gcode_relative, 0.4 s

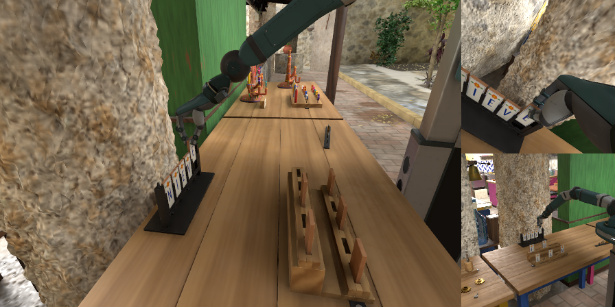R 270 -754 139, 9 -9 -99, 15 -98 10, 2, tips 16 36 124, 22 52 126, 5 54 125. Base. Camera 796 -392 387, -83 -37 -43, -39 92 -4

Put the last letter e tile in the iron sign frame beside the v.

G91 G1 X-0.1 Y-0.4 Z-9.7 A0.0 B0.0 C0.0 S0.0
M100 (middle) -0.1 0.6 1.2
